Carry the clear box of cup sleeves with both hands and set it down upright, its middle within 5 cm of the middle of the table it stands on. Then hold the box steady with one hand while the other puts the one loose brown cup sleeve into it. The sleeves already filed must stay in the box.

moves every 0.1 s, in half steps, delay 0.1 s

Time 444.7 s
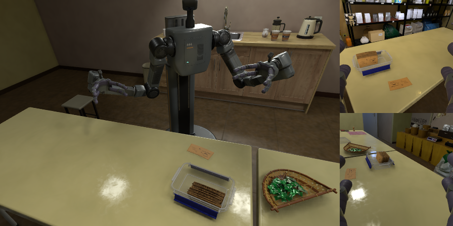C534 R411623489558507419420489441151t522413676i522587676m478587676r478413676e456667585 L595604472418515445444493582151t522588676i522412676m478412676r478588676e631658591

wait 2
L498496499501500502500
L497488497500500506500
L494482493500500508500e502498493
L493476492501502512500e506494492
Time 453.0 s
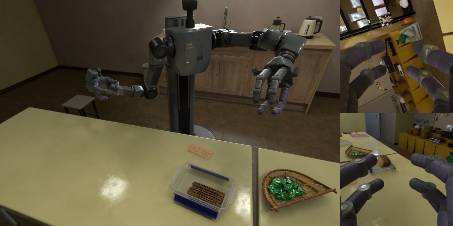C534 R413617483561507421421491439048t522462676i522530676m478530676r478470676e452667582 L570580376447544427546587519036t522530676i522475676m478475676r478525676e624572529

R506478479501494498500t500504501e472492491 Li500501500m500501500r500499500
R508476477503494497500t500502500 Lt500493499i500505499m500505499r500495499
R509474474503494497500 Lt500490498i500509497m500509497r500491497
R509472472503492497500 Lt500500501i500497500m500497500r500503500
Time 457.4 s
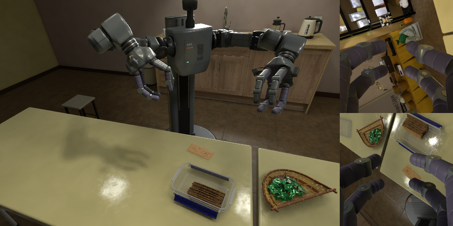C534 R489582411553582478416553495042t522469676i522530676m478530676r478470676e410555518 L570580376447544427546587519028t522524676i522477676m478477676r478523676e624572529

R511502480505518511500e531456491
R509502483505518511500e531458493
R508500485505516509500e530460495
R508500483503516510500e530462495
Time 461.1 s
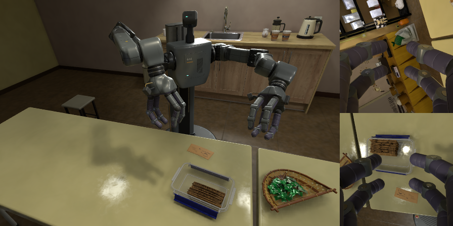C534 R493608397518593468413531539042t522469676i522530676m478530676r478470676e435552514 L570607376447544427546587519028t522524676i522477676m478477676r478523676e625598530

R500536500e502540499 L501536502e500538500
R500538500e500542500 L501538502e500540500
R501544502e500542500 L501544502e500544500
R500542500e500542500 L500542500e498544499
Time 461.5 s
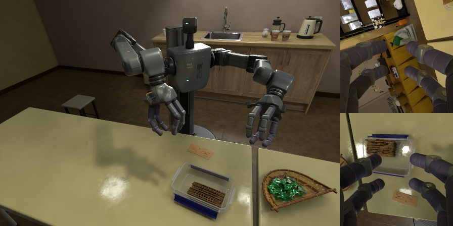C534 R493617397518593468413531539042t522469676i522530676m478530676r478470676e435562514 L570616377447544427546587519028t522524676i522477676m478477676r478523676e625606530

R500542500e500542500 L500542500e498542499
R500540500e500542500 L500540500e498540499
R501542502e500542500 L500542500e500542500
R501540502e500542500 L500540500e500542500
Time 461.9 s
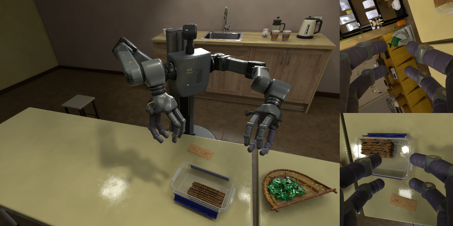C534 R493627397518593468413531539042t522469676i522530676m478530676r478470676e435571514 L570626376447544427546587519028t522524676i522477676m478477676r478523676e624616530

R500542500e500542500 L501542502e500544500
R500540500e500542500 L501540502e500542500
R500542500e500542500 L500542500e498542501
R500542500e500542500 L500542500e498542499
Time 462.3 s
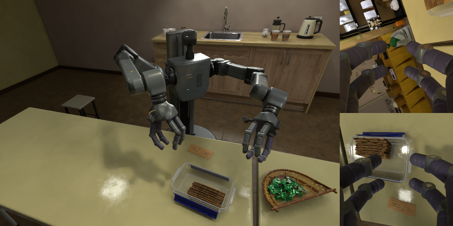C534 R493636397518593468413531539042t522469676i522530676m478530676r478470676e435580514 L570635376447544427546587519028t522524676i522477676m478477676r478523676e625625530

R500544500e500544500 L500544500e500542500
R500542500e500544500 L500542500e500542500
R501540502e500542500 L501540502e500542500
R501542502e500542500 L501542502e500544500
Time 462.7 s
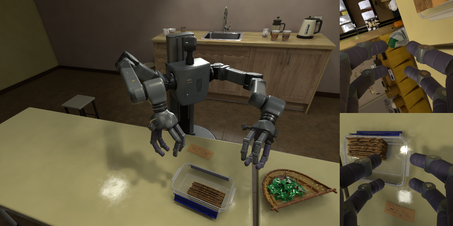C534 R493646397518593468413531539042t522469676i522530676m478530676r478470676e435590514 L570645376447544427546587519028t522524676i522477676m478477676r478523676e624635530

R500544500e499544498 L500544500e499544498
R500542500e499542498 L500540500e498542499
R500538500e500540500 L500538500e498540501
R501538502e500540500 L501540502e500540500
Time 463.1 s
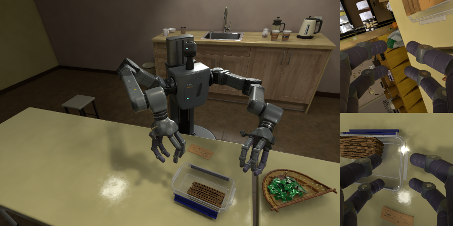C534 R493655397518593468413530539042t522469676i522530676m478530676r478470676e435599514 L570654376447544427546587519028t522524676i522477676m478477676r478523676e624644529

R501538502e500540500 L501540502e500540500
R500542500e500542500 L500542500e500542500
R500540500e500542500 L500540500e498540499
R500536500e502540499 L500534500e496538499
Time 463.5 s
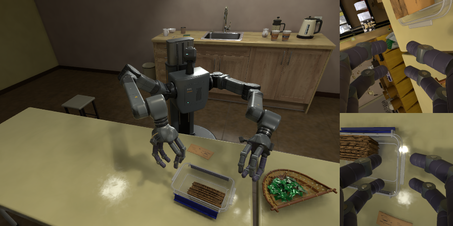C534 R493664397518593468413531539042t522469676i522530676m478530676r478470676e435608514 L570663376447544427546587519028t522524676i522477676m478477676r478523676e625653530

R500526500e502536499 L500526500e496534499
R500520500e502526499 L500520500e498524499
R500514500e500516500 L501514502e500514500
Re500506500
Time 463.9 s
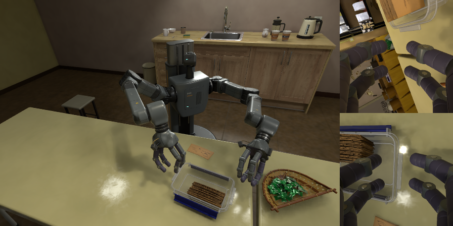C534 R493670397518593468413530539042t522469676i522530676m478530676r478470676e436616514 L570669376447544427546587519028t522524676i522477676m478477676r478523676e624661529

hold
hold
hold
R508522493e498514486 L499522496
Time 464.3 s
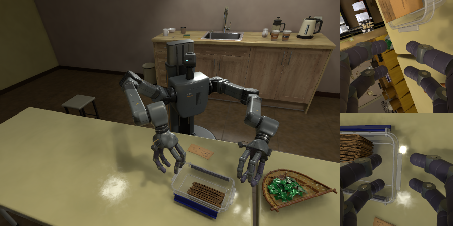C534 R493671397518593468413531539042t522469676i522530676m478530676r478470676e436617514 L570670377447544427546587519028t522524676i522477676m478477676r478523676e624661530

R515540487502500499500e499526475 L498540492
R513550486e501522477 L497550488499500502500
R509546489502500499500t500504500i500496500m500496500r500504500e501516483 L495546489
R507540494t500505500i500495500m500495500r500505500 L491534490
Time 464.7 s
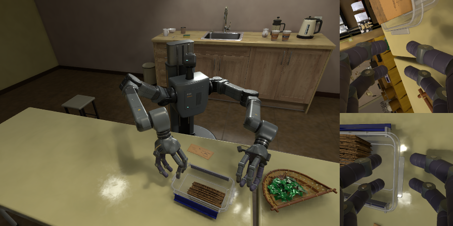C534 R495678394518593469413530539042t522469676i522530676m478530676r478470676e436620510 L569677375447543427545587518028t522524676i522477676m478477676r478523676e624665529

R507538494t500505500i500495500m500495500r500505500 L484524488
R507534494t500505500i500495500m500495500r500505500 L478516490
R509526495t500505500i500495500m500495500r500505500 L477508494
R508520498t500505500i500495500m500495500r500505500 L480502497
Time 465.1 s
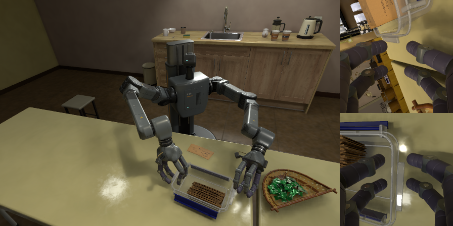C534 R496687393519593470413530539030t522475676i522525676m478525676r478475676e436623508 L566683373447543427545587518028t522524676i522477676m478477676r478523676e620668527

R508516498t500505500i500495500m500495500r500505500 L482500497t500497500i500503500m500503500r500497500
R503510497t500505500i500495500m500495500r500505500 L484500496t500496500i500504500m500504500r500496500
Rt500505500i500495500m500495500r500505500 L489500497t500496500i500504500m500504500r500496500
Rt500505500i500495500m500495500r500505500 L494498500t500496500i500504500m500504500r500496500
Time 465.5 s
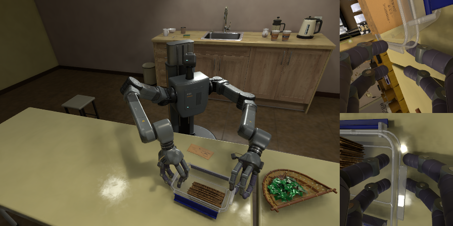C534 R498690392519593470413530539018t522482676i522519676m478519676r478481676e437624507 L562684372447543427545587518023t522521676i522479676m478479676r478521676e618668526

Rt500505500i500495500m500495500r500505500 Lt500496500i500504500m500504500r500496500
Rt500505500i500495500m500495500r500505500 Lt500496500i500504500m500504500r500496500
Rt500505500i500495500m500495500r500505500 Lt500496500i500504500m500504500r500496500
Rt500505500i500494500m500494500r500506500 Lt500501500i500499500m500504500r500496500
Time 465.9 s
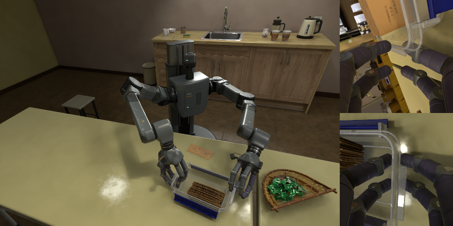C534 R498690392519593470413530539006t522488676i522513676m478513676r478487676e437624507 L561683372447543427545587518014t522517676i522483676m478483676r478517676e617668526

Rt500499500i500494500m500494500r500500499 Li500499500m500504500r500496500
R500500500t500503499i500495498m500496498r500505498 Lm500504500r500496500
Rt500508496i500490494m500491495r500512494 L500498500m500504500r500496500
R500496500t500513494i500485492m500487493r500519492 L500496500m500504500r500496500
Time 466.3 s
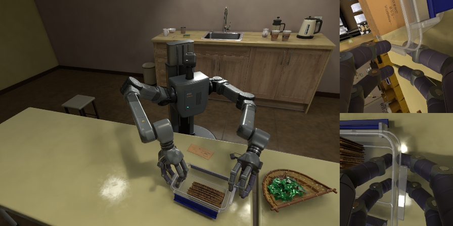C534 R498690392519593470413530539001t522489676i522509677m478508676r478488676e437624507 L561683372447543427545587518016t522517676i522482676m478488676r478512676e617668526

R497486503i500485492m500486493r500518492 L497488503m500505500r500496500
R491476505 L489478505t500499500i500502500m500501500r500499500
R481470508r500516493 L482470509500502500500t500494498i500508497m500506497r500494497
R473466508502498499500 L472466512t500490496i500514495m500512494r500488494
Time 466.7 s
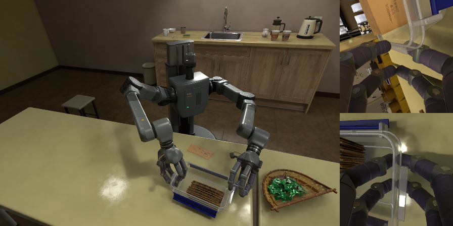C534 R497688392519593470413530539000t522491675i522509675m478508675r478491676e436623507 L560681372447543427545587518017t522518676i522483676m478492676r478509676e617667526

R464466511 L465466515502504501500t500488495i500516493m500515492r500485492
R456466515502496499500 L456466519504504501500t500493498i500507498m500509496r500491496e492474500
R445468518503496497500 L447468526504504501500t500492497i500506498m500510495r500489495e497474503
R437472521503496497500 L438472529503506503500t500491496i500508497m500512494r500488494e499484504
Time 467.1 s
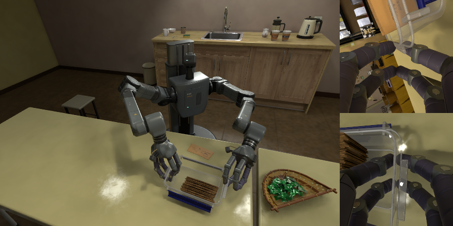C534 R489681395519594471412530538000t522491675i522508675m478508675r478491676e432623511 L553674375445544429545587519007t522516675i522489674m478493675r478507675e616662526

R428482525502496499500 L430484533503506503500t500490496i500510496m500514494r500486494e500488500
R422490527502494499500 L423490537503506503500e500488500
R419494530502494499500 L420494540503508503500e498490501
R417496531502494499500 L418496539503508503500r500486493
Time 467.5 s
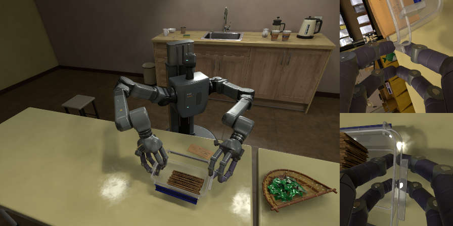C534 R474677400522594474412531535000t522491675i522508675m478508675r478491676e422627517 L538670382441544432544588519007t522515675i522489674m478493675r478507675e616659527

R418498532502494499500 L420500540503508503500
R418498532502494499500 L421500542501508504500
R420498532502494501500 L421498542501508504500e491490498
R420498532502494501500 L421498542501508504500e489488499
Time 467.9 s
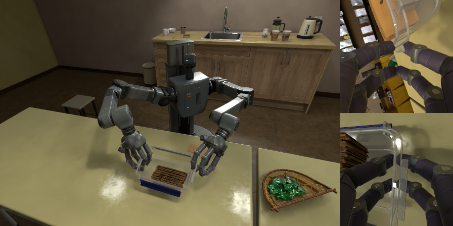C534 R455677407524594475410531532000t522492675i522509675m478508675r478491676e412634524 L520670391436544437543588518007t522515675i522489674m478493675r478507675e615658526

R418498534 L421498544502508506500e486490496
R418498534500496500500 L419502545502508506500
R420498534501494502500 L419500545501508504500
R420498534501492502500 L421498544501508504500
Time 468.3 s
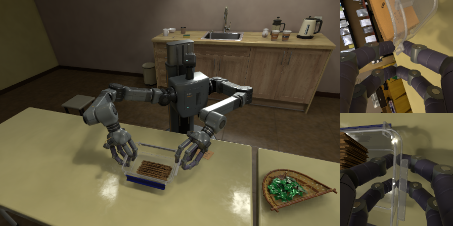C534 R437677414525594476409531529000t522491675i522508675m478509675r478491675e404642531 L502670401431542441541590517007t522514675i522489674m478493675r478507675e612655526

R421498536502494501500 L422498546501508504500
R421498536502494501500 L420500546499510504500e476490495
R420498538500494500500 L419500545499510504500
R420498538500494500500 L420500546501508504500
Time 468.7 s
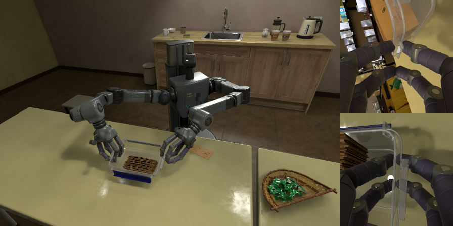C534 R420676422525594478408531524000t522492675i522509675m478509675r478491676e399650536 L485670411427541445539591515007t522514675i522488674m478493675r478507675e608654525

R420498538502494501500 L420500548501508502500
R422498540502494501500 L420498546499508502500
R422500540502494501500 L422498546499508504500e463492496
R422498540500494500500 L420500548501510504500e462492497
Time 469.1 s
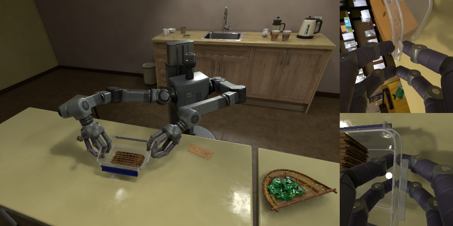C534 R402676430526594479407531520000t522492675i522509675m478508675r478491676e396652542 L467670421423540450539591513007t522514675i522488674m478493675r478507675e601652524

R422500540500494500500 L420502548499510504500
R422504540501494502500 L421504550499508504500
R424510539501494502500 L421512550499508502500
R424516541498494501500 L423516550497510503500e458500498
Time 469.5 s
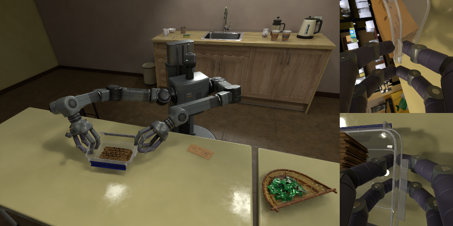C534 R385677438527594480406530516000t522492675i522509675m478509675r478491676e395651548 L450670432419538455537592511007t522514675i522488674m478493675r478507675e592651523

R430518539498494501500 L430520546495508504500e464506498
R439520535498496501500 L437524541495508504500e465516496
R450524529498496501500 L448526536497506503500e472520496
R458524527496496501500i500486495 L455526532497506503500
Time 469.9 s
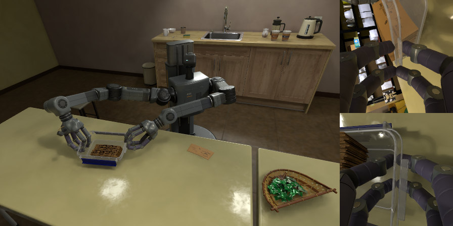C534 R369681446528594479406531512000t522492675i522509675m478509675r478491676e394651552 L434675442416535459536593507007t523514675i522488674m478493675r478507675e584653523

R465524523 L462526526494506502500
R474522518499498502500 L472522519
R482520511 L481520514496502501500
R490516509500498500500 L488518510i501512495
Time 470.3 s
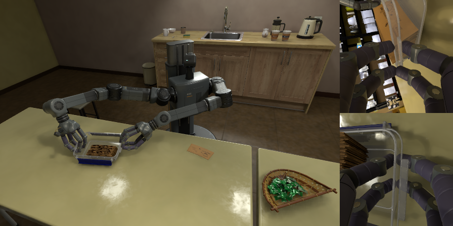C534 R361687451527593477405530510000t522492675i522509675m478509676r478491676e393653556 L426680448414533461535594503007t523513674i522488675m478493675r478507675e580658522

R495512506 L494516502t499493497i501513494m500514493
R499512502m500484492 L497514497t500495498i501510496m500510495r500490495
L499512496t500498500i500504499m500504499r500496499
Lt500501500i500499500m500499500r500501500
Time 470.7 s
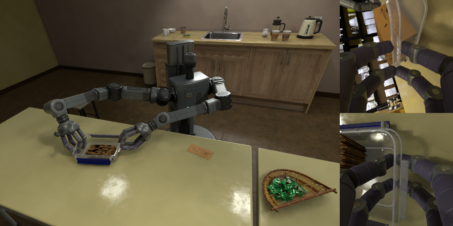C534 R360689452527593475405530509000t522492675i522508675m478509676r478491676e393653557 L424682450414532461534594502007t522512674i522486675m478493675r478507675e579662522

Lt500503500i500499500m500498500r500502500
Lt500504500i500498500m500497500r500503500
L501504496500500500500t500505500i500497500m500496500r500504500
Ri500488496r500515492 L501504496t500504501i500495501m500490500r500509500
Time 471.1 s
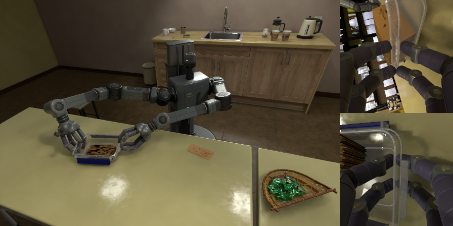C534 R359689452527593475405530508000t522492675i522508674m478509676r478491676e393653558 L424683450414532461534594502012t522515674i522483675m478491675r478510675e579662521

Lt500503501i500494501r500509500
Lt500502501i500495501m500493500
Lt500502501i500496501m500496501r500504501
R501510502 Li500499501
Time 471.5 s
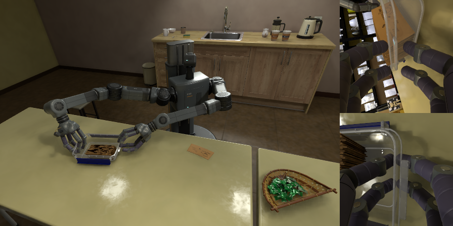C534 R359689452527593475405530508000t522492675i522508675m478509676r478491676e393653557 L424684450414532461534594502022t522519675i522478675m478482675r478519675e579662521

R498508501 Li500503500
R495508497
R487506491
R480506487 L502500499
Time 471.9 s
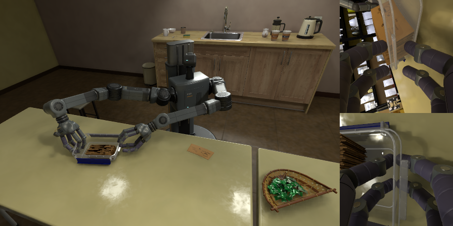C534 R359688452528593476405530508000t522491675i522508675m478509676r478491676e393654556 L424683450414532461534594502024t522520676i522477676m478480676r478520676e579663521

R475508485 Li500503499
R473508485i500490496 L504500501i500504499
R477508484 L507500502i500502500
R480510487 L507500502i500500501
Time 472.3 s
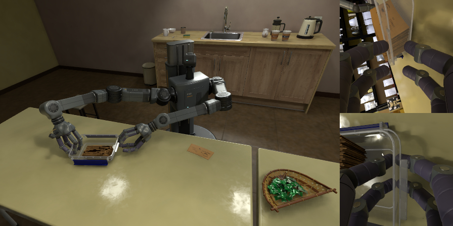C534 R354688449528593476405531508000t522491675i522507675m478509676r478492676e394655549 L424683450414532461534594502022t522520676i522479676m478480676r478520676e580663521

R487510491 L504498501i500499500
R493512496 L502498501
R495512497
L500500500
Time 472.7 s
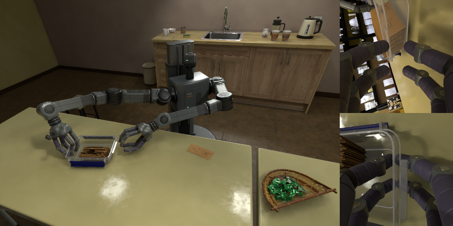C534 R351688447528593476405531508000t522490675i522507674m478509676r478492676e395655544 L426683450414532461534594502022t522520676i522479676m478480676r478520676e581663521

hold
hold
R499504502501502502500
R499500504496502501500
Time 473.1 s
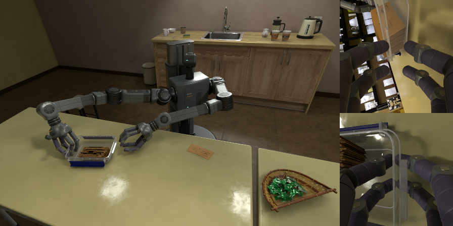C534 R351688447528593476405530508000t522490675i522507675m478509676r478492676e395656543 L426683450414532461534594502022t522520676i522479676m478480676r478520676e581663521

R499500504494502500500
R499500502492502500500
R498502501492502502500
R498502501492504502500
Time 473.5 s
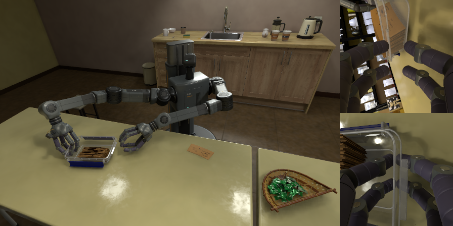C534 R351689447526592470405530507000t522491675i522508675m478509675r478492676e394656549 L426683450414532461534594502022t522520676i522479676m478480676r478520676e581663521

R500502500
R501502502498502499500
hold
hold
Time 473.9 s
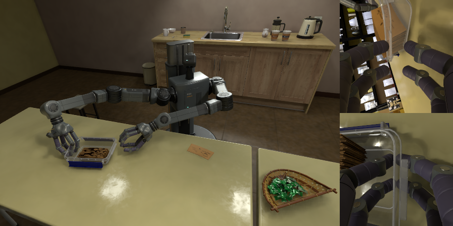C534 R350689447526590466405530508000t522491675i522508675m478509675r478492676e393656553 L426683450414532461534594502022t522520676i522479676m478480676r478520676e581663521

R500500500500500500500
hold
Lt500502500i500498500m500498500r500502500
R501500502498500501500 L501498502502500499500
R501500504496500501500 L501496504504500501500t500504500i500496500m500496500r500504500
R502500506496502501500t500512494i500490496m500484492 L500494508507500502500t500505500i500495500m500495500r500505500
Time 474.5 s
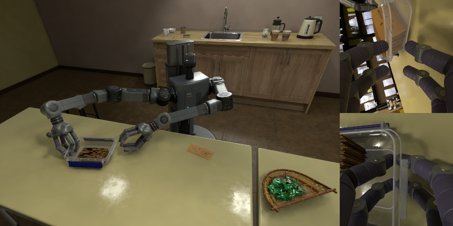C534 R350689447525590465405530507000t522491675i522508675m478509675r478492676e393656554 L426683450414533461534594502025t522522676i522478676m478478676r478522676e581662521

R502500506496502501500t500509496i500492497m500488494r500512494 L500494508509500504500
R499500504t500503499i500497499m500496498r500504498 L501492510514500504500t500506500i500494500m500494500r500507500
Rt500499500i500501500m500501500r500499500 L500490515516500506500t500504500i500496500m500496500r500504500e505484503
R498498501500500500500t500498500i500502500m500502500r500498500 L501488518521500506500t500507500i500493500m500492500r500508500e505482503
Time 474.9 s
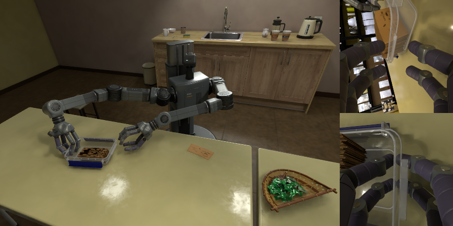C534 R350689448524589462405529507000t522491676i522509675m478509675r478491676e392656558 L426682452413533464532594510036t522527676i522473676m478473676r478527676e582660521

R498498501t500497500i500503500m500503500r500497500 L502484520525498507500t500503500i500496500m500496500r500504500e507486502
R498498501t500496500i500504500m500504500r500496500 L500484521526498509500t500508500i500492500m500492500r500508500e504490501
R496498501t500488500i500514500m500512500r500488500 L499484523526500509500t500503500i500496500m500496500r500504500e506498500
R494498502t500481500i500524500m500519500r500481500 L500484523528500509500t500508500i500491500m500491500r500509500
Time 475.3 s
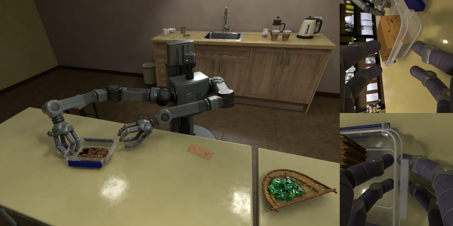C534 R350689448525589462405529507005t522487676i522512675m478513676r478488676e392656557 L425679456411534469526593526049t522534676i522466676m478466676r478534676e583658522

R494498502t500485500i500520500 L500484521528500509500t500503500i500496500m500496500r500504500
R494496500i500510500 L496488522528500509500t500509500i500491500m500491500r500509500
R494494500i500501500 L494490521526500509500t500503500i500497500m500497500r500503500
R496484501 L494494521526500509500t500509500i500491500m500491500r500509500
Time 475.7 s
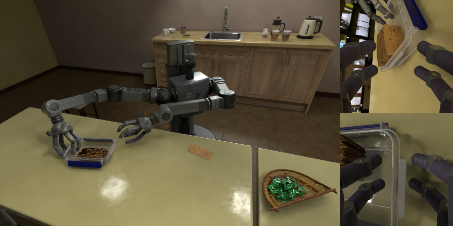C534 R348689448525589462405529507044t522469676i522533675m478530676r478470676e392656556 L425676462409534476520587545063t522541676i522459676m478459676r478541676e584660521

R496470501r500499500 L494496521528500509500t500503500i500496500m500496500r500504500
R496450501 L491494519528498509500t500510500i500490500m500490500r500510500
R500434500501502502500t500495500i500504500m500504500r500495500 L491496517525498507500t500503500i500496500m500496500r500504500
R525422493503508510500t500487500i500513500m500513500r500487500 L489496520526500509500t500510500i500490500m500490500r500510500e496510499
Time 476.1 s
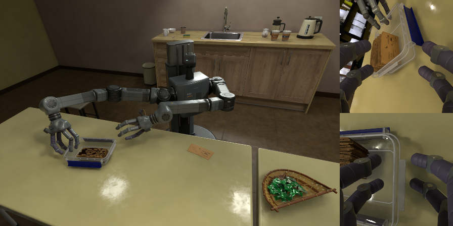C534 R347682448525589462405529507044t522469676i522532675m478531676r478469676e393655553 L423675466407532482514577563079t522549676i522451676m478451676r478549676e584663521

R553418482507516517500 L491496519526500509500t500504500i500496500m500496500r500504500
R578434475509526516500t500492500 L493496519526500509500t500509500i500490500m500490500r500509500
R595460468507532508500e509466522 L493496519528500509500t500504500i500496500m500496500r500504500
R599482462503534503500e505480517 L491498519528498509500t500509500i500491500m500490500r500510500
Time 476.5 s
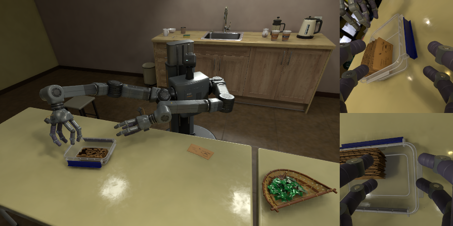C534 R357667445511593465404519520068t522456676i522543675m478543676r478457676e396645555 L421674471405529488509563577095t522558676i522443676m478443676r478557676e583666521

R601488462502534499500 L489498520526498509500t500503500i500497500m500497500r500504500
R602490464501534498500 L491498519526500509500t500509500i500491500m500491500r500509500
R601492462501534498500 L493498519526500509500t500502500i500497500m500498500r500502500
R601496462501534498500 L491498517528500509500t500509499i500490499m500490499r500509499
